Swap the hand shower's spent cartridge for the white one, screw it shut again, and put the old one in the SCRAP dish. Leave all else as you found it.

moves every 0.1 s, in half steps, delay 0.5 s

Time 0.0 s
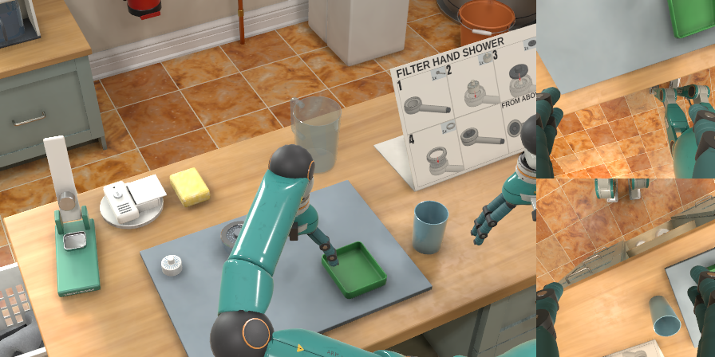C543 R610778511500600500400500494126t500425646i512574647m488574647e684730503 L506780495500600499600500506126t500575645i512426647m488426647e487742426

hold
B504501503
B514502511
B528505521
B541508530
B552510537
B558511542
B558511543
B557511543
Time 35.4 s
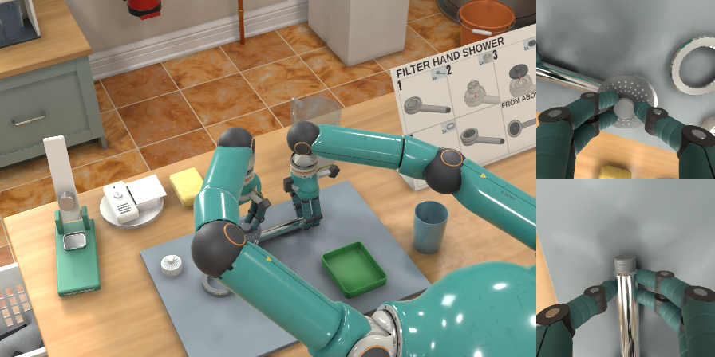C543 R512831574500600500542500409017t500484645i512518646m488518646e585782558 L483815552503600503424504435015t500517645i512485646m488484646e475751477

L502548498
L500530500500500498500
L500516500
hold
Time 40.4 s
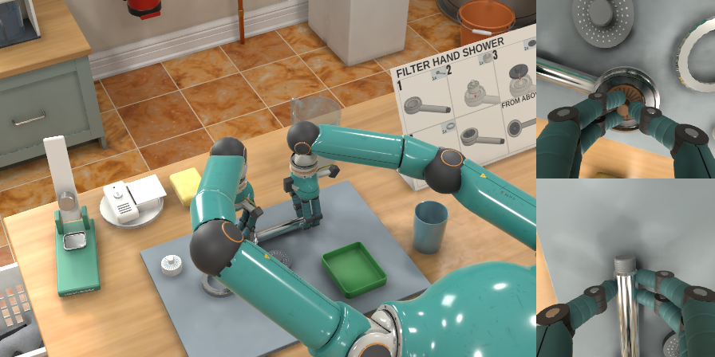C543 R512831574500600500542500409017t500484645i512518646m488518646e585782558 L477823556504600504425505435003t500511645i512492646m488490647e475753480

L596488469500524500500
L598492469500526498500t500492497m500507497
L598496469498528498500i500506498
L600500469500528498500
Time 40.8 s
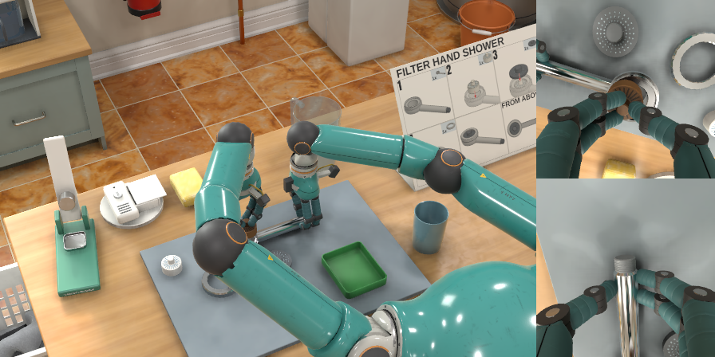C543 R512831574500600500542500409017t500484645i512518646m488518646e585782558 L483813554504600504422505438003t500511645i512492646m488490647e476749477

L600504467500526498500
L596508469500524498500e518488516
L588512472500520500500e513494524
L573516476498516500500e517492524
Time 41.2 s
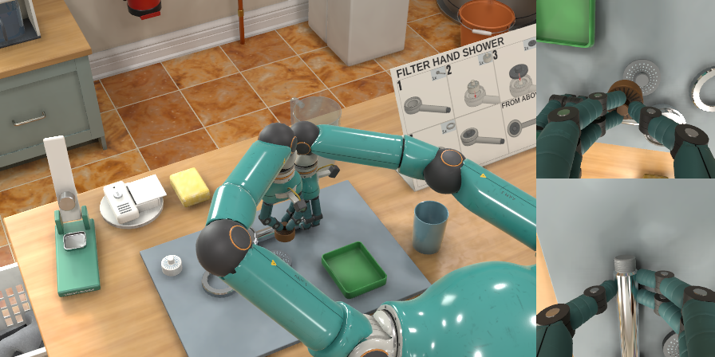C543 R512831574500600500542500409017t500484645i512518646m488518646e585782558 L504809547504600503412505453002t500511645i512492646m488490647e478746475

L556520482498512498500
L535522490500508498500
L517516496500504498500e499504510
hold
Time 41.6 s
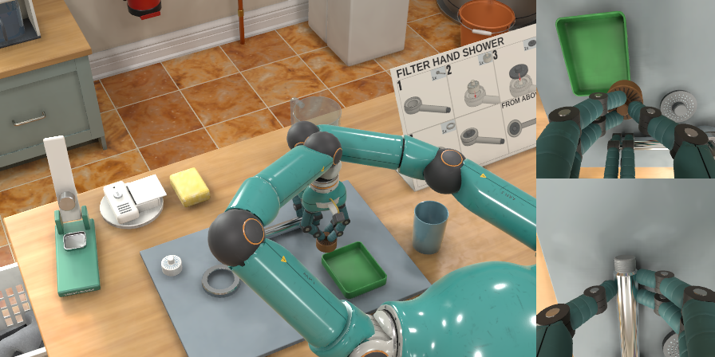C543 R512831574500600500542500409017t500484645i512518646m488518646e585782558 L526810540505600502404505471002t500511645i512492646m488490647e483742476

L500502500
hold
hold
L494512499
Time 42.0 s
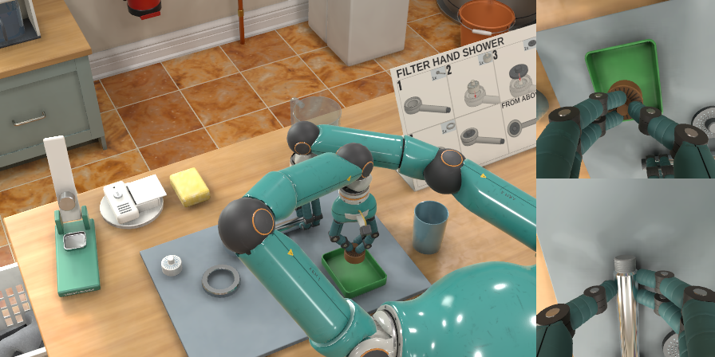C543 R512831574500600500542500409017t500484645i512518646m488518646e585782558 L538814536504600501402504480002t500511645i512492646m488490647e487740481

L492524497
L494536497
L496540500
L498532500
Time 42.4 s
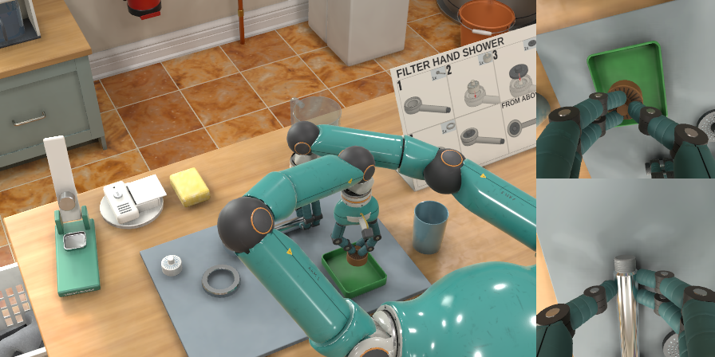C543 R512831574500600500542500409017t500484645i512518646m488518646e585782558 L539815536505600501402505481002t500511645i512492646m488490647e487741482

L500522500
L500512500
hold
hold
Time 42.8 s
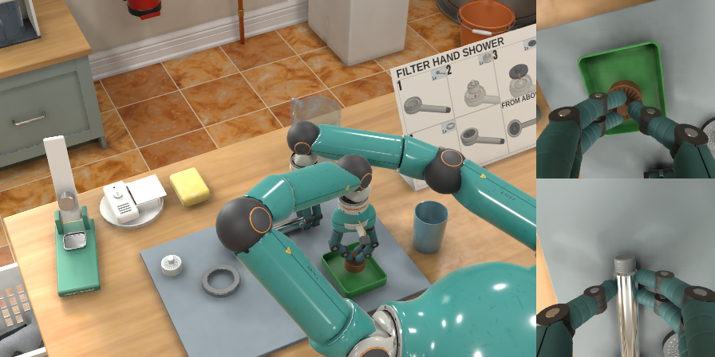C543 R512831574500600500542500409017t500484645i512518646m488518646e585782558 L538821535505600501402505480002t500511645i512493646m488490647e486742482

Li500505498
L500500500500498500500t500496498i500501499m500503499
L500498500500500500500t500504499i500493500m500495499
L500496500t500510500i500488500m500490500
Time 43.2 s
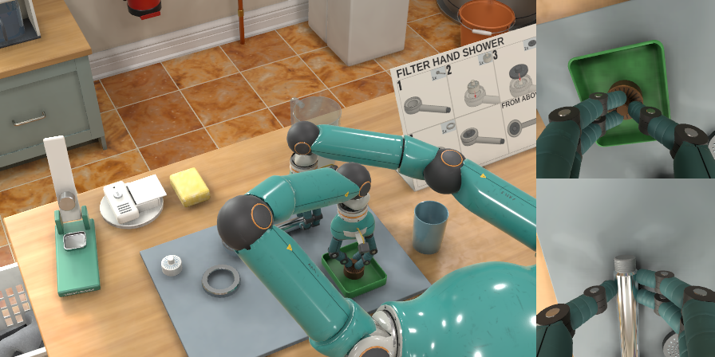C543 R512831574500600500542500409017t500484645i512518646m488518646e585782558 L538826535505600501402505481002t500511645i512493646m488490647e486742484

L500482502t500511501i500488501m500490500
L496468502t500508501
L478456499t500503500i500496500e480510478
L456454501i500499500m500499500e467520470
L429466504e458530465
L407480505500500500500
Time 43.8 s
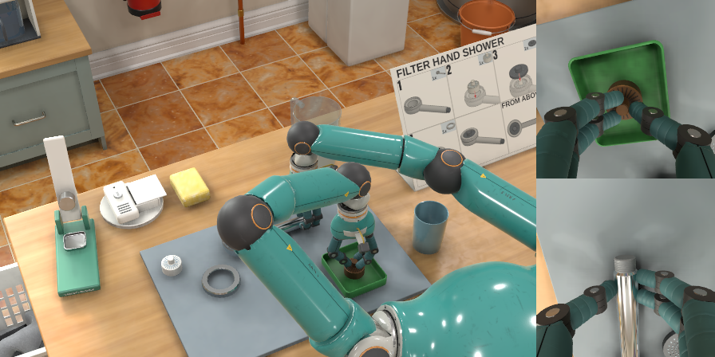C543 R512831574500600500542500409017t500484645i512518646m488518646e585782558 L538825535505600501402505480010t500514645i512488646m488487646e486742484

L399488506
L397492506
L397496504500500500500
L397498504
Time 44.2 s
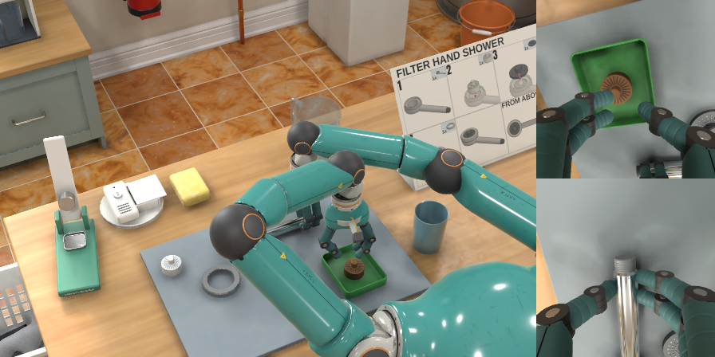C543 R512831574500600500542500409017t500484645i512518646m488518646e585782558 L535818535505600501402505481025t500521645i512480647m488480647e482744479

L397500504
L397500506
L397500506
L397502504500500500500
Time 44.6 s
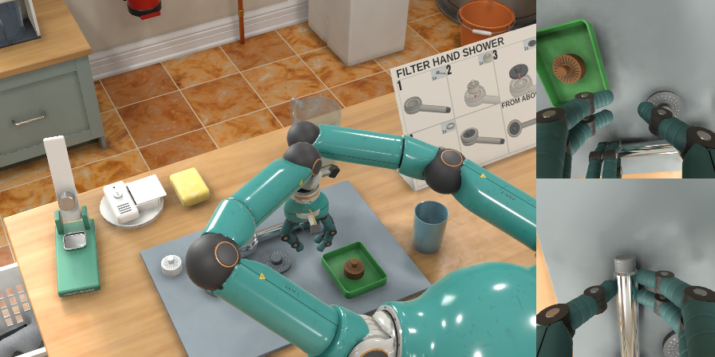C543 R512831574500600500542500409017t500484645i512518646m488518646e585782558 L515813537506600501402506481024t500521645i512480647m488480647e472753471

L399504504
L399504506
L399506506
L399508504
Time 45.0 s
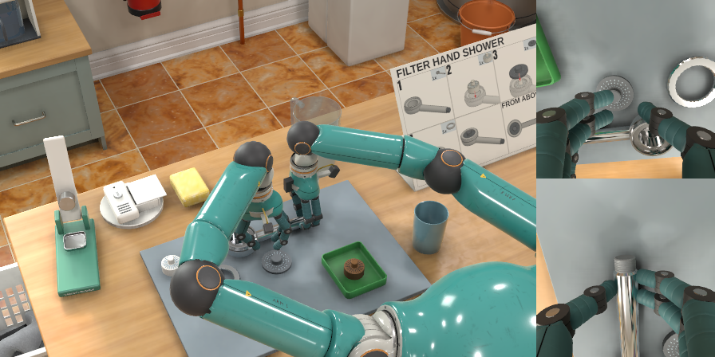C543 R512831574500600500542500409017t500484645i512518646m488518646e585782558 L490813538507600501402508481024t500521645i512480647m488480647e466762465

L405510505e502498520
L411510506e503498527
L431514504
L453516503
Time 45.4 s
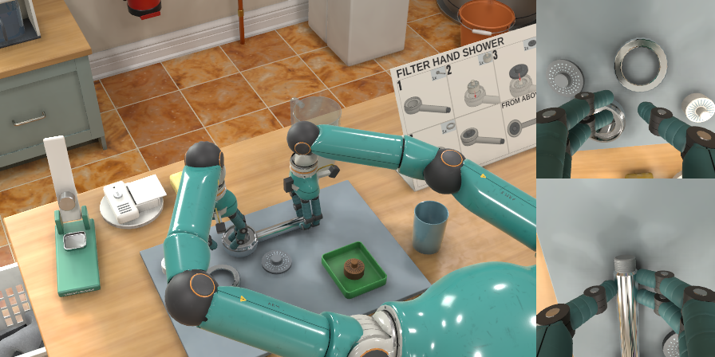C543 R512831574500600500542500409017t500484645i512518646m488518646e585782558 L467813539509600501402509481024t500521645i512480647m488480647e464765464

L475510503
L492506503
hold
hold
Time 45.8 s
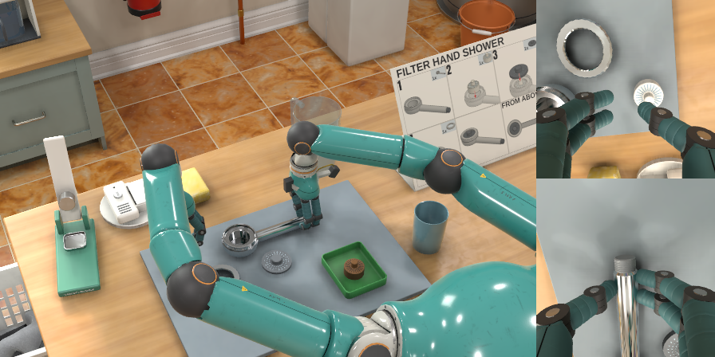C543 R512831574500600500542500409017t500484645i512518646m488518646e585782558 L446815540509600501402509481024t500521645i512480647m488480647e465764469

hold
L502510500t500498500i500502500m500502500
L504522500t500495499i500504499m500504499
L502532500t500499500i500502500m500502500
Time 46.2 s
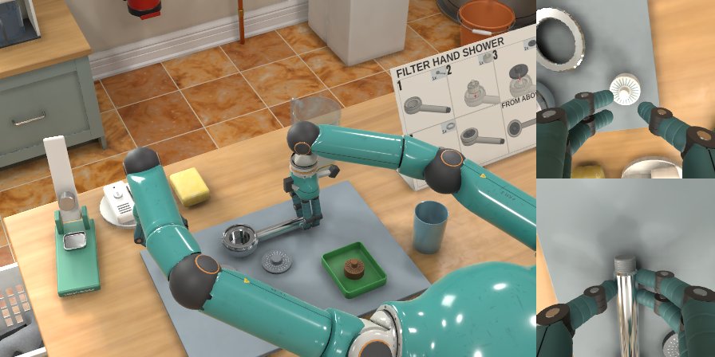C543 R512831574500600500542500409017t500484645i512518646m488518646e585782558 L440817540508600502402508481024t500521645i512480647m488480647e465764471

L500534500i500499500m500500501
L500530500i500499500m500499500
L500520500i500499500m500499500
L500510500
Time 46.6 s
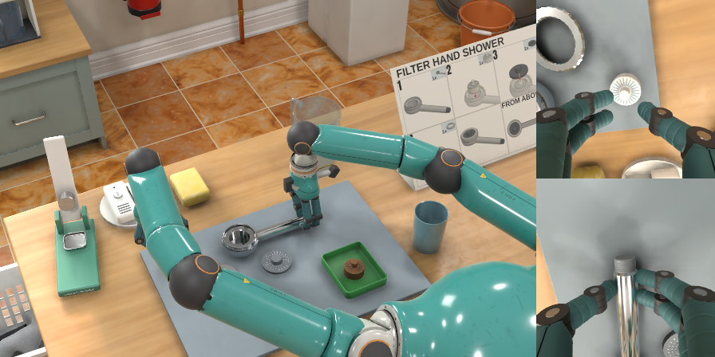C543 R512831574500600500542500409017t500484645i512518646m488518646e585782558 L440818540508600502402508481024t500521645i512480647m488480647e465764471

hold
hold
Lt500497500i500504500m500504500
Lt500496500m500505500
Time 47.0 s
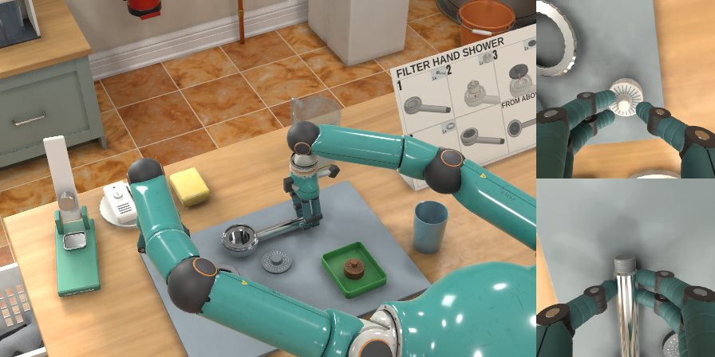C543 R512831574500600500542500409017t500484645i512518646m488518646e585782558 L441825540508600501402508481021t500519645i512481646m488481647e465766471

Lt500496500i500505500m500505500
Lt500496500i500505500m500505500
Lt500496500i500505500m500505500
Lt500496500i500505500m500505500
Lt500496500i500505500m500505500
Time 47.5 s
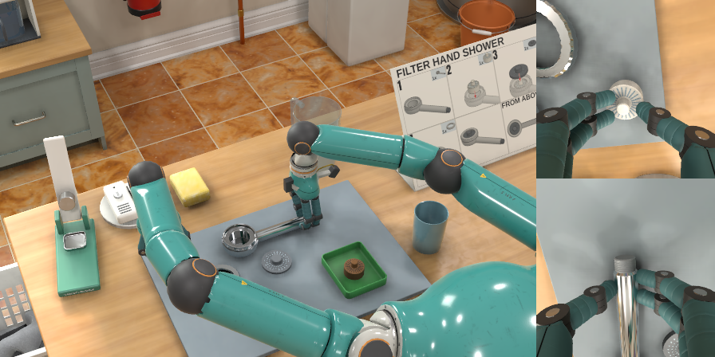C543 R512831574500600500542500409017t500484645i512518646m488518646e585782558 L441826540508600502402508481019t500519645i512483646m488482647e464766470

Lt500496500i500505500m500506500
Lt500499499i500501499m500502499
Lt500496498i500503498m500503498
Lt500493496i500505497m500505497
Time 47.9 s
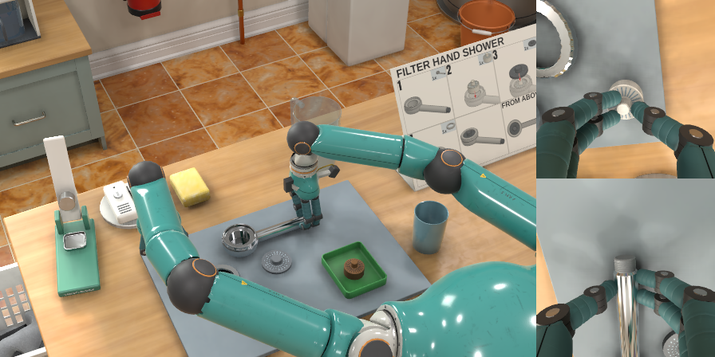C543 R512831574500600500542500409017t500484645i512518646m488518646e585782558 L441826540508600502402508481008t500514645i512488647m488488647e464766470

Lt500492496m500506497
L500498500t500492497i500506498
L500486500
L500472502
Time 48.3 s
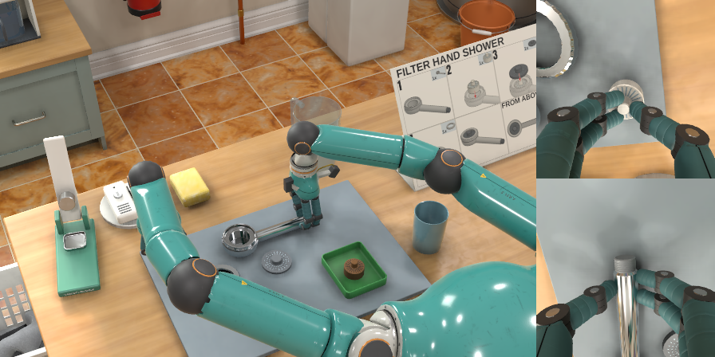C543 R512831574500600500542500409017t500484645i512518646m488518646e585782558 L441826540508600502402508481005t500513646i512490647m488491647e464766470

L502452502500500498500
L506438503
L531438512
L561446525
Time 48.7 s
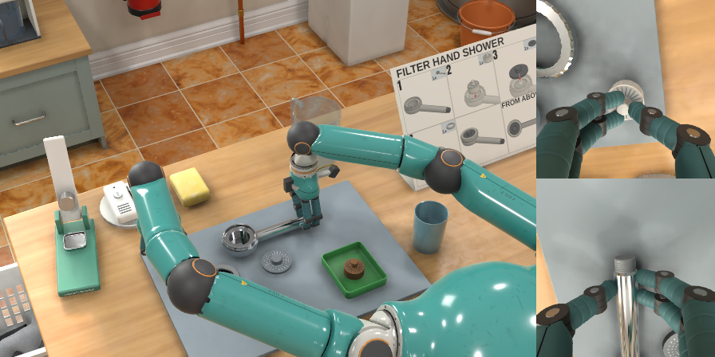C543 R512831574500600500542500409017t500484645i512518646m488518646e585782558 L440826540508600502402508481003t500511644i512491646m488491646e464766470

L584464536
L594484541
L596500541e516482522
L596508541e515486524
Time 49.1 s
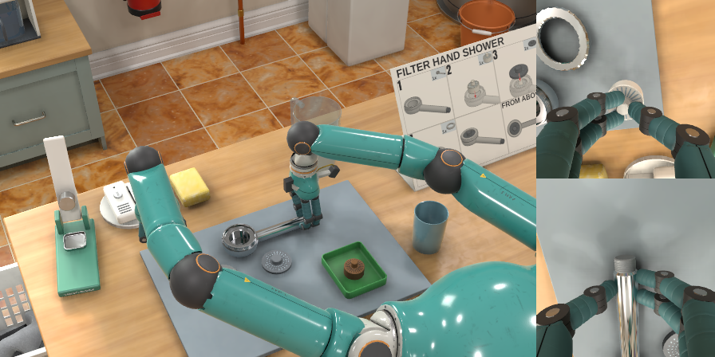C543 R512831574500600500542500409017t500484645i512518646m488518646e585782558 L442815541509600502402509481003t500511645i512491646m488491646e466764471

L581520534
L565530528
L536536516
L513534506
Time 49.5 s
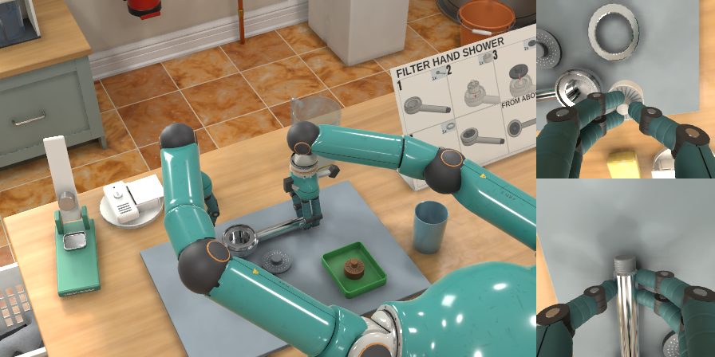C543 R512831574500600500542500409017t500484645i512518646m488518646e585782558 L460809549508600502402508481003t500511645i512491646m488491646e470758474

L502522500
hold
hold
hold
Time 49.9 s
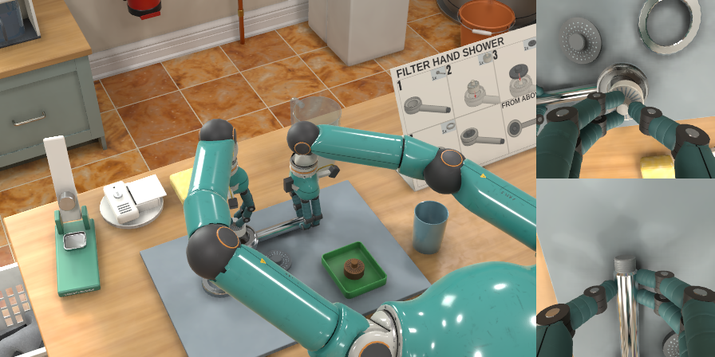C543 R512831574500600500542500409017t500484645i512518646m488518646e585782558 L476814556508600501402508481003t500511645i512491646m488491646e473755480

L498500500
L498502500
Ri500473486 L500504500
L500508500
L500510500
